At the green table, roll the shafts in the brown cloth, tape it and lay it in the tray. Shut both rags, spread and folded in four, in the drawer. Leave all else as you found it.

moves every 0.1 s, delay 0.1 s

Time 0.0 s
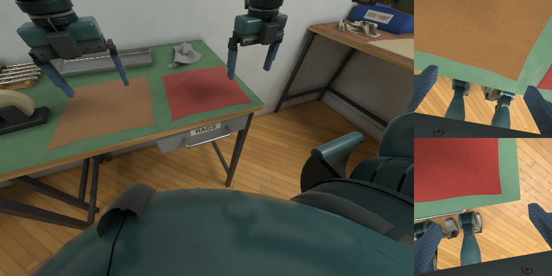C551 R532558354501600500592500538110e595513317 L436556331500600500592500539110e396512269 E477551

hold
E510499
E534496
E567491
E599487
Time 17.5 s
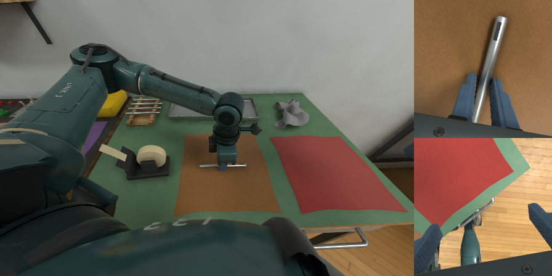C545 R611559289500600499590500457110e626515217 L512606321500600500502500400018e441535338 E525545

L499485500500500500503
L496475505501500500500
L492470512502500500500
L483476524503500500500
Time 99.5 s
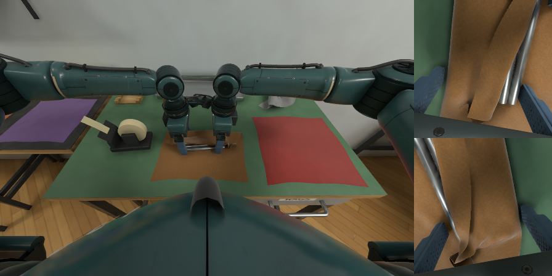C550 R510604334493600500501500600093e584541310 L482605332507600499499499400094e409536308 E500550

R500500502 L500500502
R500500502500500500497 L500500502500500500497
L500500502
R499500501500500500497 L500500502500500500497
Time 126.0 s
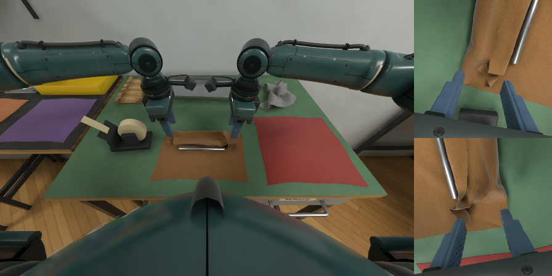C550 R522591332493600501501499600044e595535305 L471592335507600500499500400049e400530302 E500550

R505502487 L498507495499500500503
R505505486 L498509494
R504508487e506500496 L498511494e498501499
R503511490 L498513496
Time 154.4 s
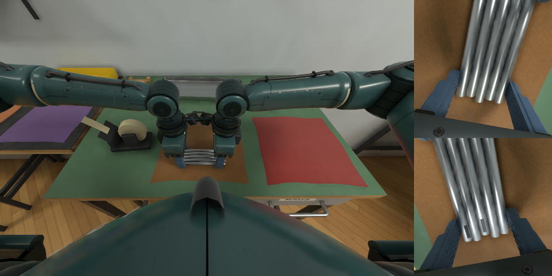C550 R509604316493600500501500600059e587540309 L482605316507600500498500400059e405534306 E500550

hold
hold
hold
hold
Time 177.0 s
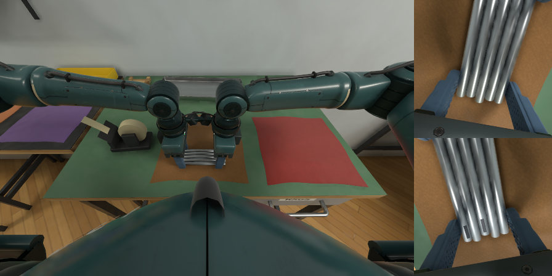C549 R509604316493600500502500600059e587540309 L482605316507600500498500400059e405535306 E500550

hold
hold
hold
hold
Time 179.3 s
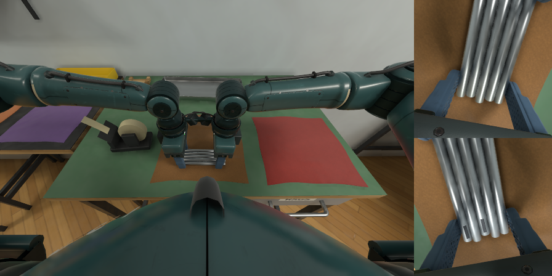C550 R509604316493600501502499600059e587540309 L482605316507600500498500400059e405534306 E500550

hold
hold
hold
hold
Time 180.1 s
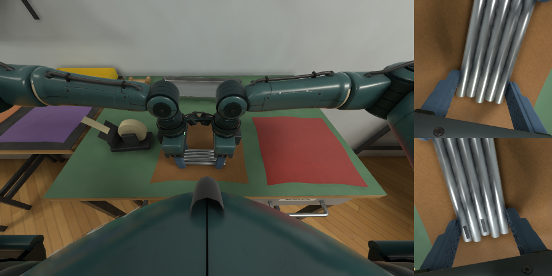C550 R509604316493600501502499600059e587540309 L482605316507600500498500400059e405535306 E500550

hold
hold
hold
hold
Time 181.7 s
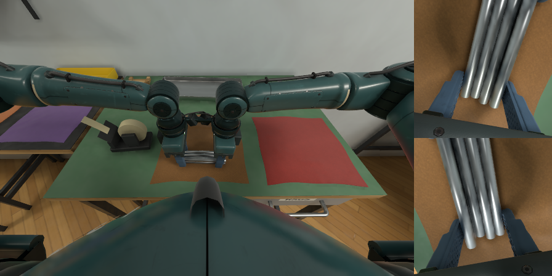C550 R509604316493600500501500600048e587540309 L482605316507600499499499400048e405535306 E500550

hold
R500500499500500500493 L500500500500500500493
hold
hold
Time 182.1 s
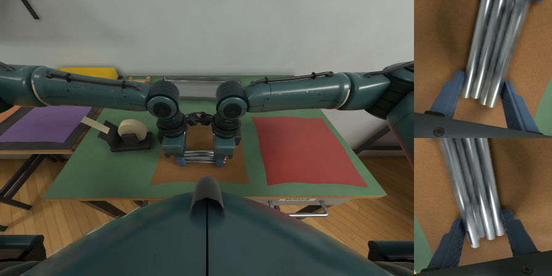C550 R509604316493600501502499600047e587540309 L482605316507600500499500400047e405535306 E500550

hold
hold
R500499500500500500496 L500500500500500500496
hold
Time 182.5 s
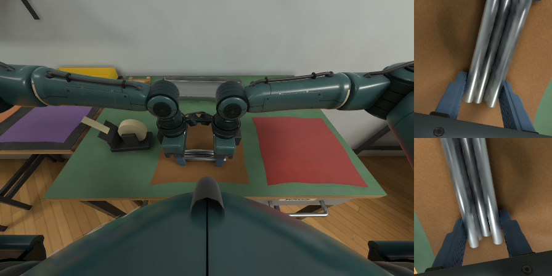C550 R509604316493600500502500600037e587540309 L482605316507600499499499400037e405535306 E500550

hold
hold
hold
hold
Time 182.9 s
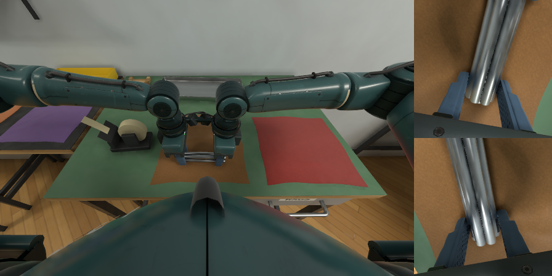C550 R509604316493600500502500600037e587540309 L482605316507600499499499400037e405535306 E500550

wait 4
R500500500500500500511 L500501500500500500511
hold
hold
hold
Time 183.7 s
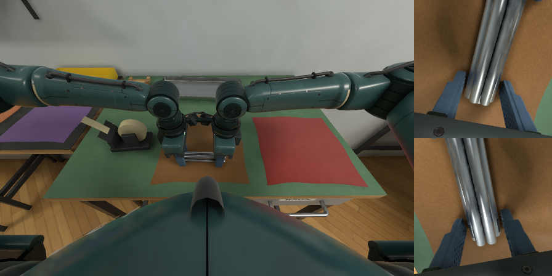C550 R509604316493600500502500600048e587540309 L482605316507600499499499400048e405535306 E500550

hold
hold
hold
hold
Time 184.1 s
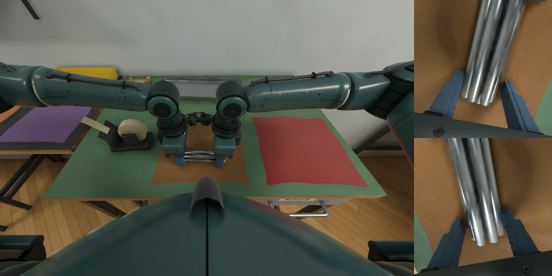C550 R509604316493600500502500600048e587540309 L482605316507600499499499400048e405535306 E500550

hold
hold
hold
hold
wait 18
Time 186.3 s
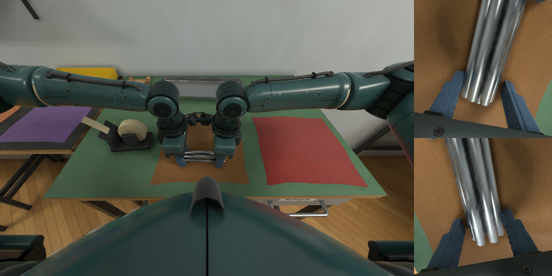C550 R509604316493600501502500600048e587540309 L482605316507600499499499400048e405535306 E500550

hold
hold
hold
hold
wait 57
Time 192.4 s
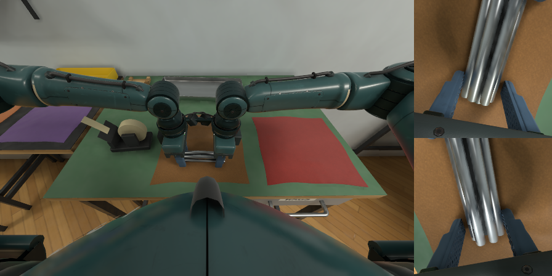C550 R509604316493600501502500600048e587540309 L482605316507600499499499400048e405535306 E500550

hold
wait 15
R500500500500500500497 L500499500500499500497
hold
R500500500500500500497 L500499500500500500497
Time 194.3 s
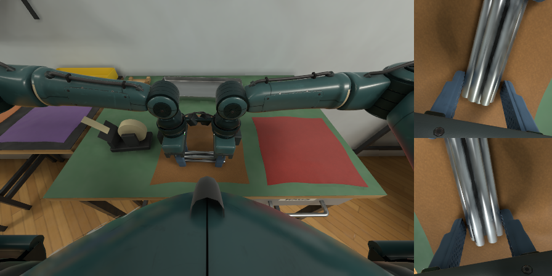C550 R509604316493600501502500600045e587540309 L482605316507600499500499400045e405535306 E500550

L500500500
hold
R500500500500500500497 L500500500500500500497
hold
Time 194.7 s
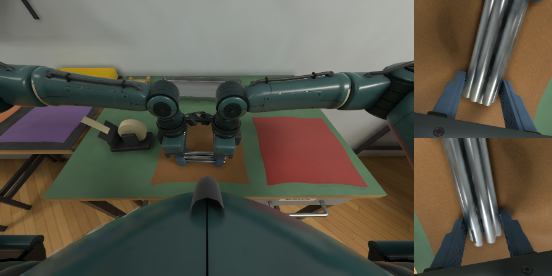C550 R509604316493600501502500600040e587540309 L482605316507600499499499400041e405535306 E500550

R500499500500499500497 L500500500500500500497
L500499500
R500499500500500500497 L500499500500500500497
hold
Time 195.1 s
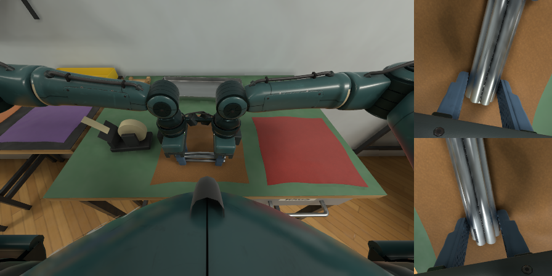C550 R509604316493600501501500600037e587540309 L482605316507600499499499400037e405535306 E500550

hold
L500500501500500500497
hold
hold
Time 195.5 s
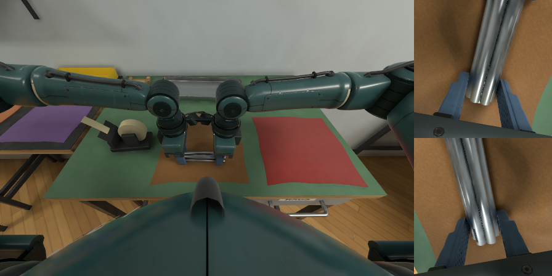C550 R509604316493600501502500600036e587540309 L482605316507600499499499400036e405535306 E500550

hold
hold
hold
hold
hold
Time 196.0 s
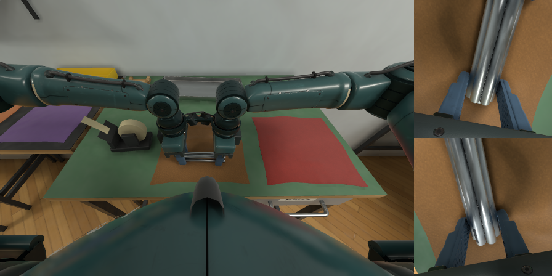C550 R509604316493600501502500600036e587540309 L482605316507600499499499400036e405535306 E500550

hold
hold
hold
hold
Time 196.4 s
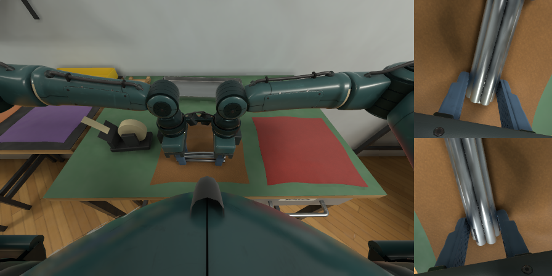C550 R509604316493600501502499600036e587540309 L482605316507600499499499400036e405535306 E500550

hold
hold
hold
hold
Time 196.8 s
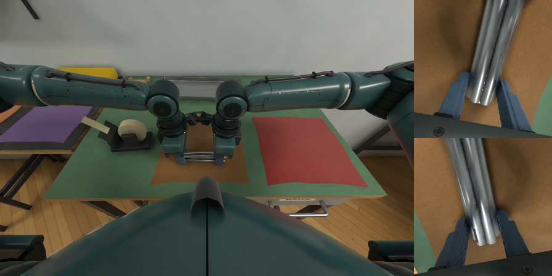C550 R509604316493600501502499600036e587540309 L482605316507600499499499400036e405535306 E500550

hold
hold
hold
hold
hold
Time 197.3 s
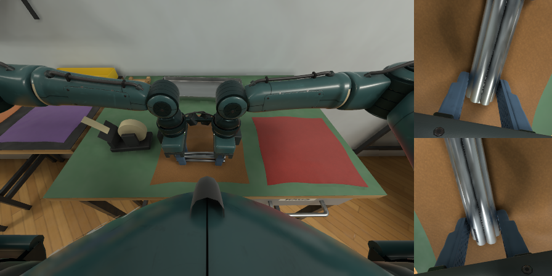C550 R509604316493600501502499600036e587540309 L482605316507600499499499400036e405535306 E500550

hold
hold
hold
hold
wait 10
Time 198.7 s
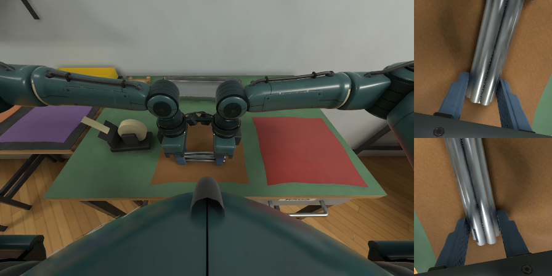C550 R509604316493600501502499600036e587540309 L482605316507600499499499400036e405535306 E500550

hold
hold
hold
hold
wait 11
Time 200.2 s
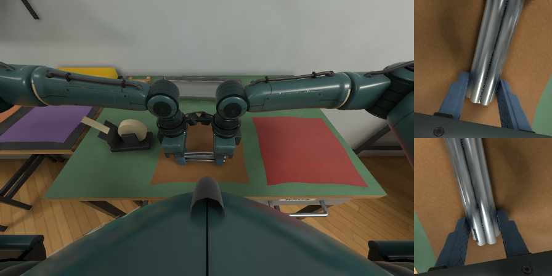C550 R509604316493600501502499600036e587540309 L482605316507600499499499400036e405535306 E500550

hold
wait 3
R500500500499499500506 L500500501501499500506
hold
R500499500500500500500
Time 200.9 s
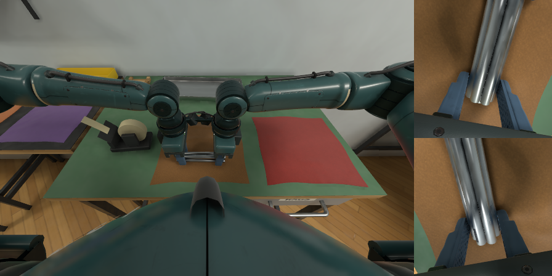C550 R509604316493600500501500600041e587540309 L482605316507600500499500400042e405534306 E500550

hold
R500500500
hold
hold
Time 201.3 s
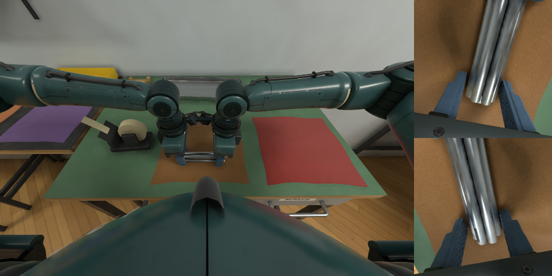C550 R509604316493600500501500600042e587540309 L482605316507600500500500400042e405534306 E500550

hold
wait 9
R500497500 L500496500e502495500
R500492500 L500492500e499493499
R500485500 L500486499e498491498
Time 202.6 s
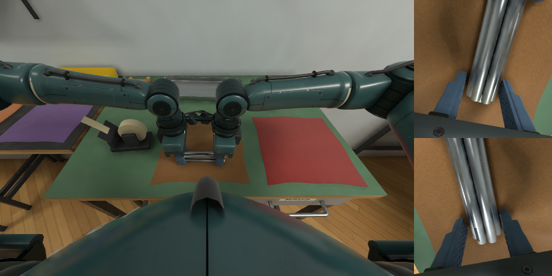C550 R509602316493600500501500600042e587539309 L482603316507600500500500400042e405533306 E500550

R501481499 L499482499
R504483498500505499500 L496482498499495501500
R507486496500510499500e505488497 L493486496499490502500
R509491495499514498500 L491491495500486502500
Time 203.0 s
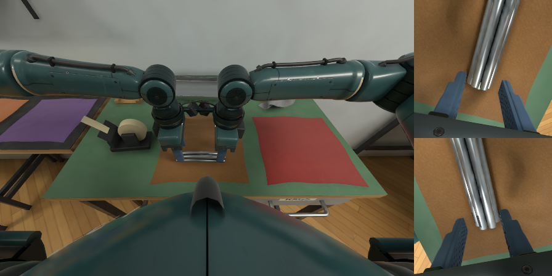C550 R511595315494600501509500600042e588535308 L480596315506600500507499400042e404529304 E500550

R510494494499516498500 L490494494500484502500
R511496493499517498500 L490496493499483502500
R511496493499517498500 L489496493499483502500
R511496492499517498500 L489496493499483502500
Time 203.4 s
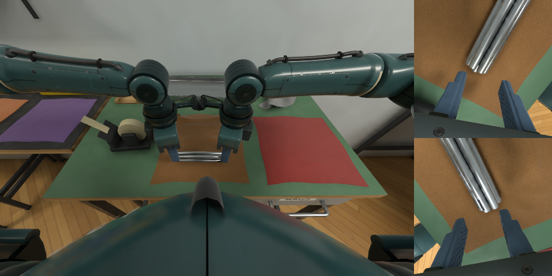C550 R515592312497600500533501594042e591533306 L476593312503600500531499405042e401527302 E500550

R511497493500517498500 L489497493499483502500
R510498492500517498500 L490498492500483502500
R508499491499517498500 L492499491500483502500e496494496
R506500491499517499500 L494500491500482501500e495495496
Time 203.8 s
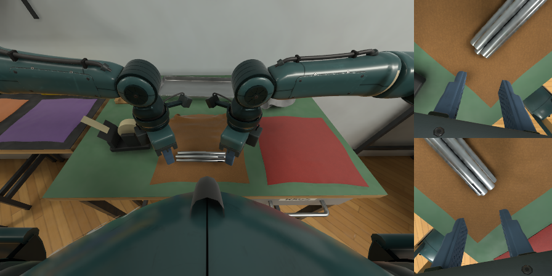C550 R519591308500600500556500583042e594532305 L471592309500600500555500416042e398525300 E500550

R504501491500518499500 L495501491500482500500e495498496
R503502491500518500500 L496503490500483500500e496500497
R502502490500517500500 L497503490500483500500e496498497
R503503490500517500500 L497503490500483500500e496499497
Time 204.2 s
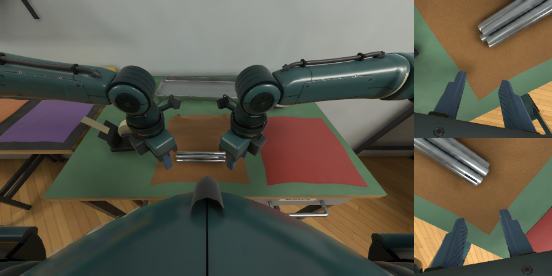C550 R521592304500600500576500565042e595531304 L470593304500600500575500433042e396525298 E500550

R502503490500517500500 L497503490500483500500
R502503490500517500500 L497503489500483500500
R503503490500517500500 L497503489500482500500
R503503490500518500500 L497503489500482500500
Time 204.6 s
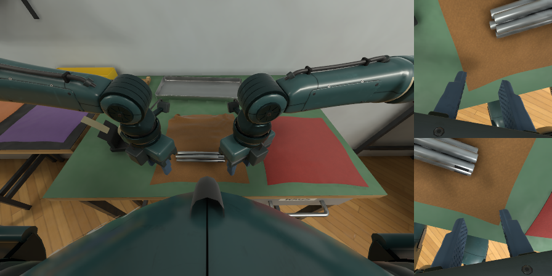C550 R522593300500600500590500543042e596532303 L468594300500600500590500455042e395525297 E500550

R502503490500518500500e501496499 L497503490500483500500
R502503490500517500500 L497503490500483500500
R502502490500517500500 L497503490500483500500
R502502490500517500500 L497502490500483500500
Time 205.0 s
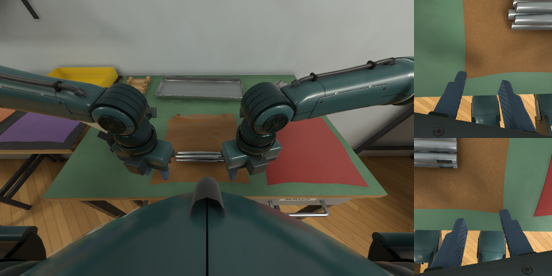C550 R523594295500600500598500518042e597531303 L467596295499600500598501480042e394525297 E500550

R502502491500515500500 L498502491500485499500
R501502493500511500500 L498502493500489499500
R501502496500507500500 L499502495500493500500
R500501498500504500500 L499501498500496500500
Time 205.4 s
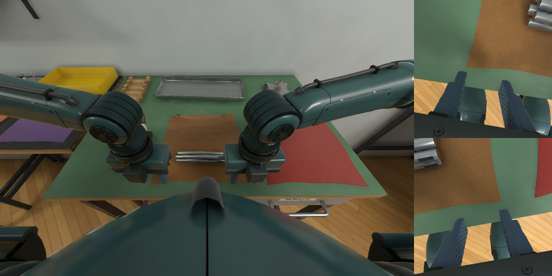C550 R523595292500600500600500500042e597531303 L466596292500600500600500498042e393526296 E500550

hold
hold
hold
R500501501 L501501501
R500503502500500500497 L501503502500498501497
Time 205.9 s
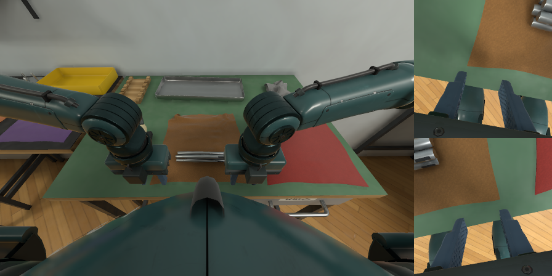C550 R523596292500600500600500499042e597531303 L466597292500600500600500499042e393526296 E500550

R500506504500501500500 L501506503500496501500
R500508505500502500500 L501508504500495500500
R500509505500503500500 L501510504500495500500e502502503
R500510505500503500500 L501510504500495500500
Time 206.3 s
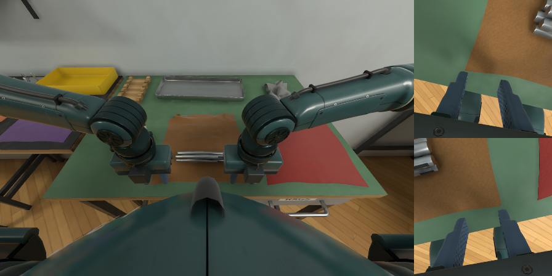C550 R523599294500600500600500496039e597533303 L467600294499600500600501506039e394527297 E500550

R500511504 L501510503
R500510502 L501510502500498500500
R500507500 L500508501
R500505500 L500505500
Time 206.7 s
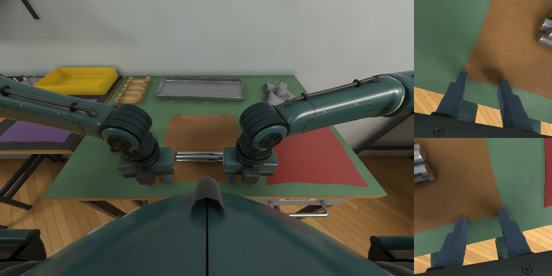C550 R523603295500600500600500495039e597536304 L467604295499600500600501509039e395530298 E500550

hold
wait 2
R500500500
R500501500 L500501500
R500503500 L500503500
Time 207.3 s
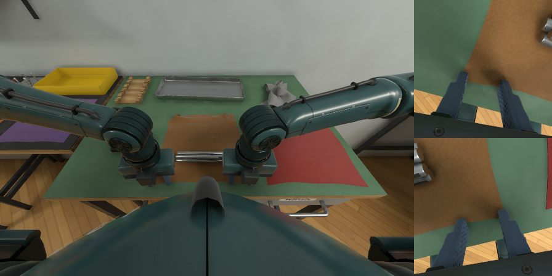C550 R523604295500600500600500495039e597536304 L467605295499600500600501509039e395530298 E500550

R500503500 L500503500
R500503500 L500504500500500500497
R500503500500501500497
L500503500
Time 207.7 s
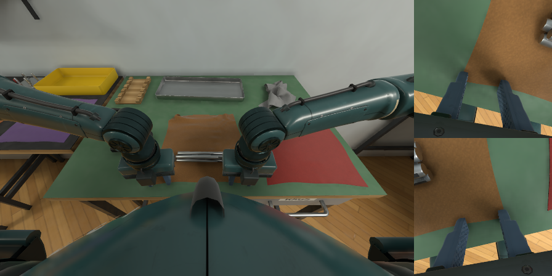C549 R523605295500600501600500494036e597537304 L467605295500600500600500509036e395530299 E500550

hold
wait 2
R500503500499500499496 L500502500499500501497
R499503500
R499502500500500500494 L501503500499500501494
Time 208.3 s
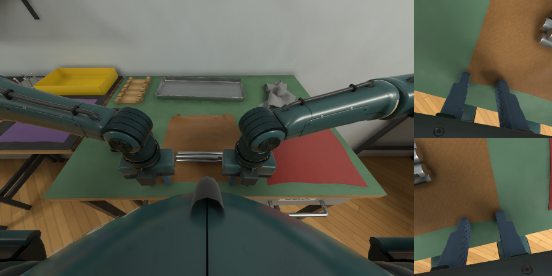C549 R523605295500600500600500494032e596537304 L467605295500600500600500509033e395530299 E500550

R498502500500500500500 L502503500
R498503500499500499495 L502503500500500500494
R498503500 L502502500500500500500
R498503500500500500494 L501502500500500501495
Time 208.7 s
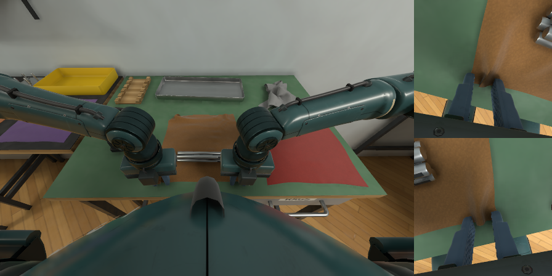C549 R522605295500600500600500494022e595537305 L468605295500600500600500509022e396530299 E500550

R498502500500500500500 L502503501
R498502500499500499495 L502503501499500501494
R497503500 L502503500
R498503500500500500496 L502503500500500500497
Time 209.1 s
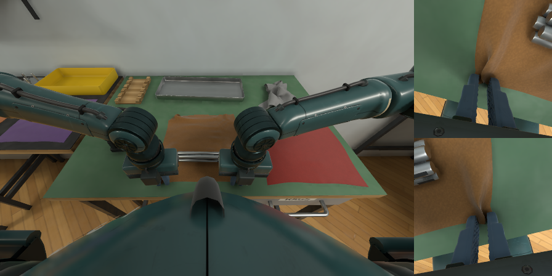C549 R521605296500600500600500494011e594537306 L469605295499600500600501509011e397530301 E500550

R498503500500500500500 L503503500
R498503500 L502503500499500500495
R498502500 L502502501
R498503500 L502503501
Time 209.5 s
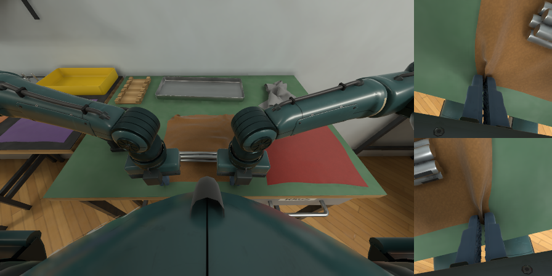C549 R520605296500600500600500494007e593537306 L470605295500600500600500509001e398530301 E500550

hold
L500502500
R500502500
hold
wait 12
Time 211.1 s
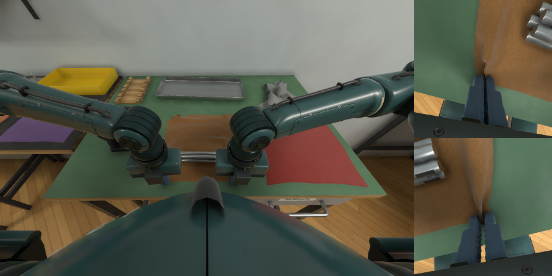C550 R519604295500600500600500494006e592537306 L471605295500600499600500509001e399530301 E500550

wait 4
R500500500
hold
hold
hold
R500500500500500500504
hold
hold
hold
R500501501500500500495
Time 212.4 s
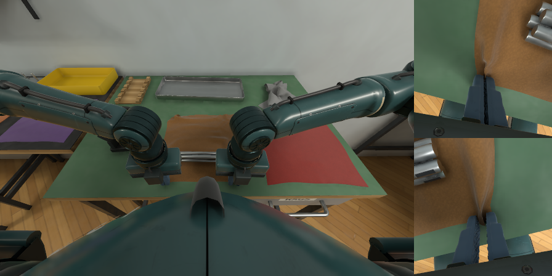C550 R519604295500600500600500494010e592537306 L471605295500600499600500509001e399530301 E500550

R500501501500500500495
R500500500
hold
hold
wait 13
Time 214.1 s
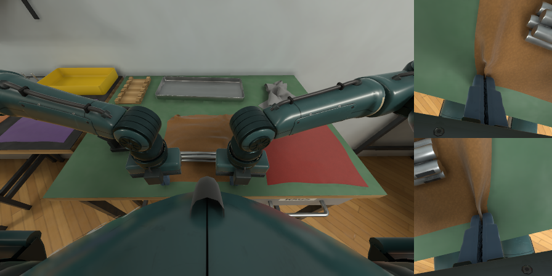C549 R519604296500600500600500494002e592537306 L471605295500600499600500509001e399530301 E500550

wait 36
R500500501499500500500 L500501501
R500498502497500500500 L500498502498500500500
R500494504495500500500 L500493504495500500500
R500490506493500500500 L500489506493500500500
